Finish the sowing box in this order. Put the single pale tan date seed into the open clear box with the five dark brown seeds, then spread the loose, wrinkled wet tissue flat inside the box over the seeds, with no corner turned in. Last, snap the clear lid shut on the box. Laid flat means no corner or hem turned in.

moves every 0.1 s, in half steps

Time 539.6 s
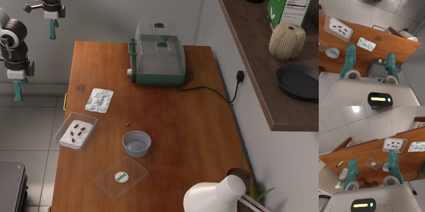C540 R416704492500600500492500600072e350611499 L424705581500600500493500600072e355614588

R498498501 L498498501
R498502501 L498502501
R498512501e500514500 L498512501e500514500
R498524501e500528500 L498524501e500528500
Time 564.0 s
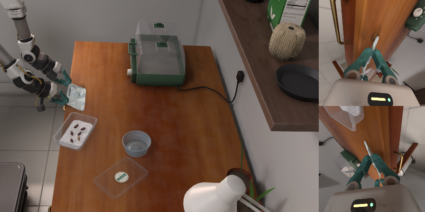C540 R435775567571568519432573495001e345683560 L432775598573568498568427505001e373665597

R521438501500502506500 L523438502500502506500
R523432500500500506500 L525434501500502506500
R524432498500502506500 L525432500500502506500
R526434495500502506500 L528432495500502506500
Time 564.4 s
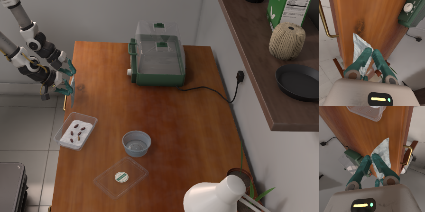C540 R440762567568571518428570496001e350670549 L438762598570572497572430505001e362658596

R525440485500504506500 L527440486500502506500
R524450475500506506500 L529450476500504506500
R520464459499506504500 L529464461500508506500
R519476447501508504500 L531476446501510504500
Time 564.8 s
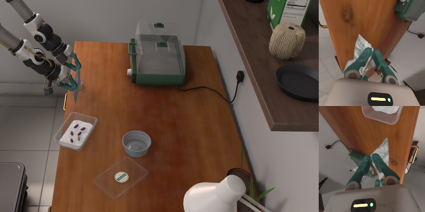C540 R445753560566574515426567498001e354662537 L444753592566575494575434502001e357655596

R519488431501512504500 L533488429501512502500
R517498419501514504500 L531498417501514502500
R517502410499516502500 L534502410499516502500
R517504408499516502500 L533502408499516502500
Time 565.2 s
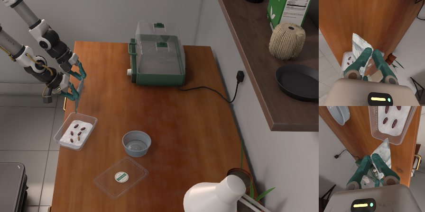C540 R448752543565575508424565506001e358659530 L451752575564576488576435494001e362657591

R516504407501516504500 L535502406501516502500
R517502408501516504500 L534502404501516502500
R517502410501516502500 L533502406501516502500
R516502415501516502500 L530502413501516502500
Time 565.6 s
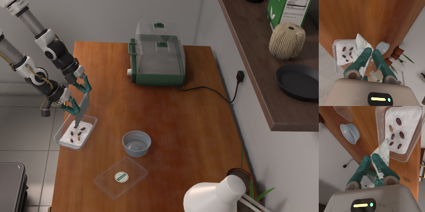C540 R452753524564577502424563515001e363658522 L459753555560578481576437485001e369662585

R513502426501514502500 L525502425501514502500
R511502441499510502500 L521502438499510502500
R507500457499508502500 L517500454498508501500
R504500468501506502500 L512500466500506500500
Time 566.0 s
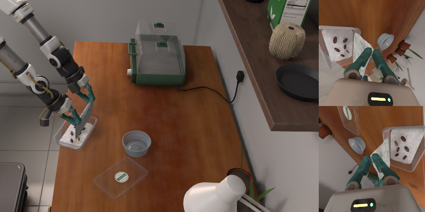C540 R454754513562578497424562521001e366658516 L463754543557579477576438479001e374667581

R502498483500504500500 L504498482
hold
L499498502
R498498501
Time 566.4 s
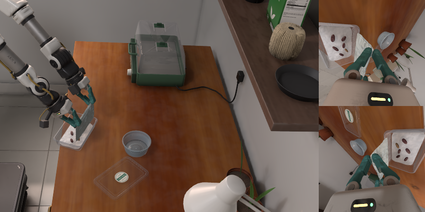C540 R455754511562578496424562521001e367658515 L463754542557579477576439479001e375668580

hold
hold
hold
R497498503
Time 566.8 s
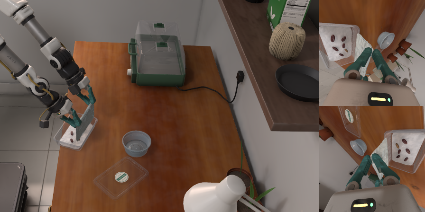C540 R455754511562578496424562521001e367658515 L463754542557579477576438479001e375668580

L499498502
R499498502
hold
hold
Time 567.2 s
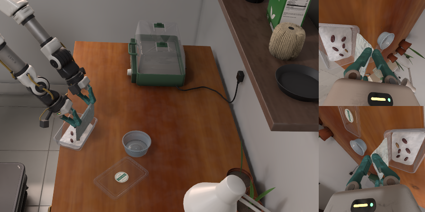C540 R455754512562578496424562522001e367658515 L464754542557579477576438479001e375668580

hold
hold
hold
hold
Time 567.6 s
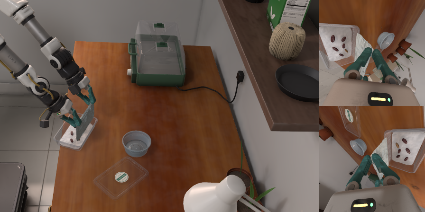C540 R455754512562578496424562522001e367658515 L464754542557579477576438479001e375668580

hold
hold
hold
hold
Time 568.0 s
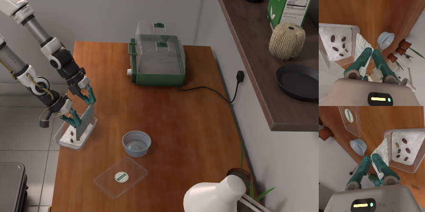C540 R455754512562578496424562521001e367658515 L464754542557579477576438479001e375668580

hold
hold
hold
hold
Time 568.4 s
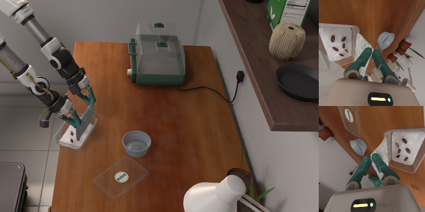C540 R455754512562578496424562521001e367658515 L464754542557579477576438479001e375668580

hold
hold
hold
hold
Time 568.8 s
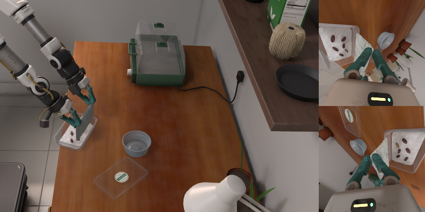C540 R455754512562578496424562521001e367658515 L464754542557579477576438479001e375668580

hold
hold
hold
hold
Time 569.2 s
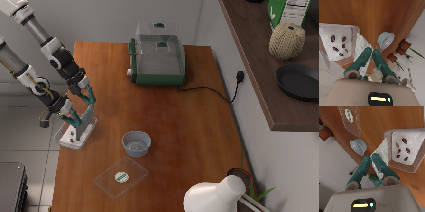C540 R455754512562578496424562522001e367658515 L464754542557579477576438479001e375668580

hold
hold
hold
hold
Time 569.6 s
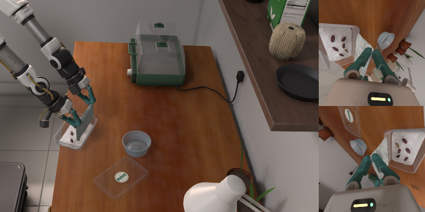C540 R455754512562578496424562522001e367658515 L464754542557579477576438479001e375668580

hold
hold
hold
hold
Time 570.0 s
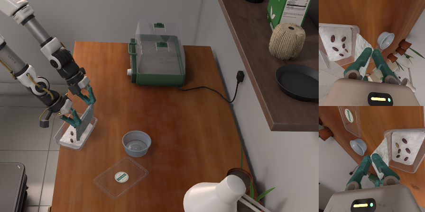C540 R455754512562578496424562522001e367658515 L464754542557579477576438479001e375668580

hold
hold
hold
hold
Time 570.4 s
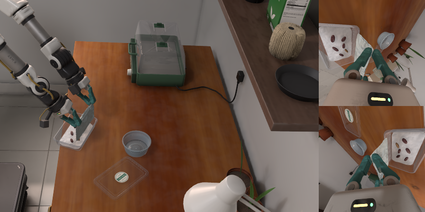C540 R455754512562578496424562522001e367658515 L464754542557579477576438479001e375668580

hold
hold
hold
hold
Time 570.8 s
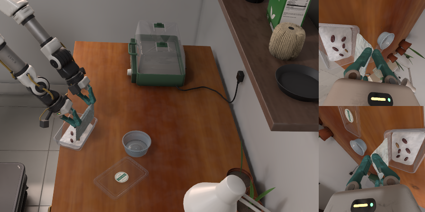C540 R455754512562578496424562522001e367658515 L464754542557579477576438479001e375668580

hold
hold
hold
hold
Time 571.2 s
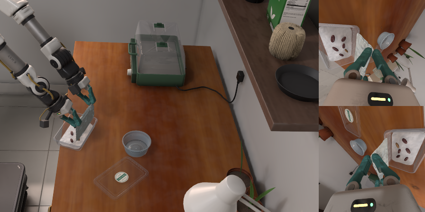C540 R455754512562578496424562522001e367658515 L464754542557579477576438479001e375668580

hold
hold
hold
hold
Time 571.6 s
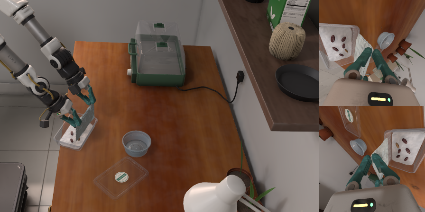C540 R455754512562578496424562522001e367658515 L464754542557579477576438479001e375668580

hold
hold
hold
hold
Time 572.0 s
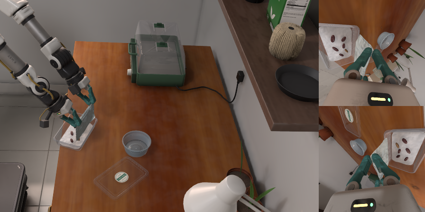C540 R455754512562578496424562522001e367658515 L464754542557579477576438479001e375668580

hold
hold
hold
hold
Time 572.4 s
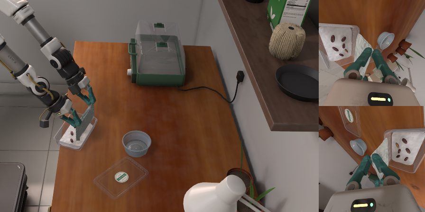C540 R455754512562578496424562522001e367658515 L464754542557579477576438479001e375668580

hold
hold
hold
hold
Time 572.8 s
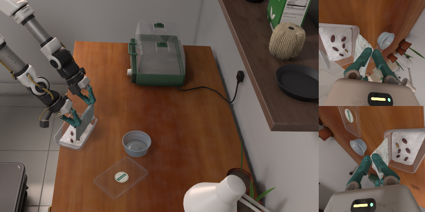C540 R455754512562578496424562522001e367658515 L464754542557579477576438479001e375668580

hold
hold
hold
hold
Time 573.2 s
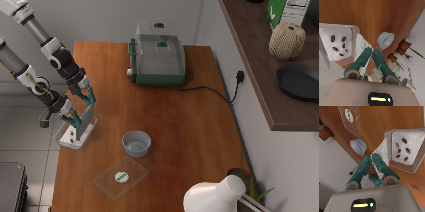C540 R455754512562578496424562522001e367658515 L464754542557579477576438479001e375668580

hold
hold
hold
hold
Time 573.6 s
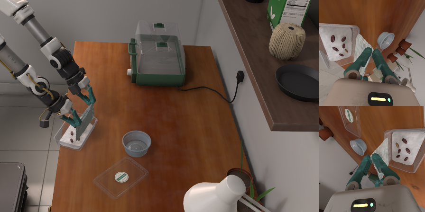C540 R455754512562578496424562522001e367658515 L464754542557579477576438479001e375668580

hold
hold
hold
hold
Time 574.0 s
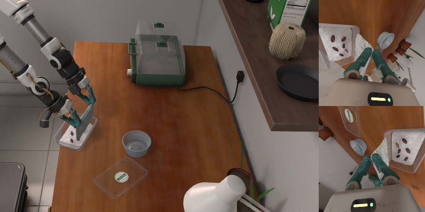C540 R455754512562578496424562522001e367658515 L464754542557579477576438479001e375668580

hold
hold
hold
hold
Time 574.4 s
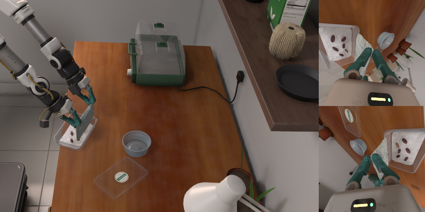C540 R455754512562578496424562522001e367658515 L464754542557579477576438479001e375668580

hold
hold
hold
hold
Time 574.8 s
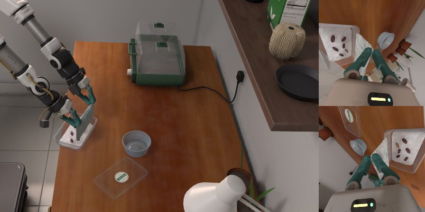C540 R455754512562578496424562522001e367658515 L464754542557579477576438479001e375668580

hold
hold
hold
hold
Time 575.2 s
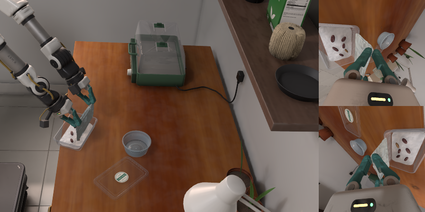C540 R455754512562578496424562522001e367658515 L464754542557579477576438479001e375668580

hold
hold
hold
hold
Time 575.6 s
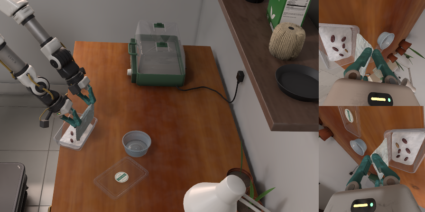C540 R455754512562578496424562522001e367658515 L464754542557579477576438479001e375668580

hold
hold
hold
hold
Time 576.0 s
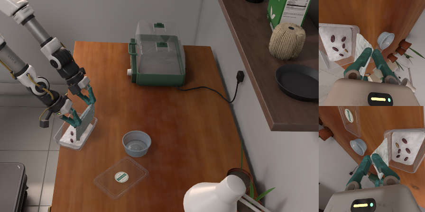C540 R455754512562578496424562522001e367658515 L464754542557579477576438479001e375668580

hold
hold
hold
hold
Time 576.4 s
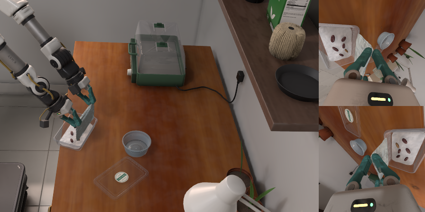C540 R455754512562578496424562522001e367658515 L464754542557579477576438479001e375668580

hold
hold
hold
hold
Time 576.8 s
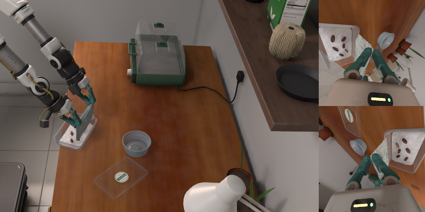C540 R455754512562578496424562522001e367658515 L464754542557579477576438479001e375668580

hold
hold
hold
hold
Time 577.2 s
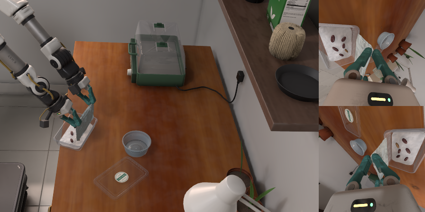C540 R455754512562578496424562522001e367658515 L464754542557579477576438479001e375668580

hold
hold
hold
hold
